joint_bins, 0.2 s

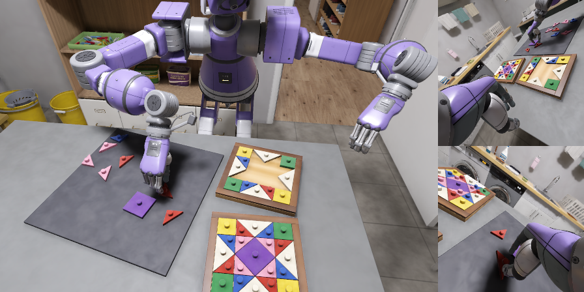R joints 116 42 -90 110 49 -78 77, 569 -122 47, 0 0 -100, 100 -9 0, 14, tips 15 26 124, 15 67 125, 6 43 74, -10 40 66. L joints 31 82 20 102 104 -78 -29, 446 404 151, 0 0 -100, -76 65 0, 25, tips 15 -27 124, 21 -67 125, 4 -67 125, -12 -67 122. Torso joints 365. Base. Camera 1040 86 638, -74 -8 -67, -11 99 1

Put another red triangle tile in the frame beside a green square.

128 128 128 128 128 127 129 39 128 128 128 128 128 128 128 128 128 128 128 128 128 128 128 128 128 128 128 65 128 128 128 128 128 128 128 128 128 128 128 128 128 128 128 128
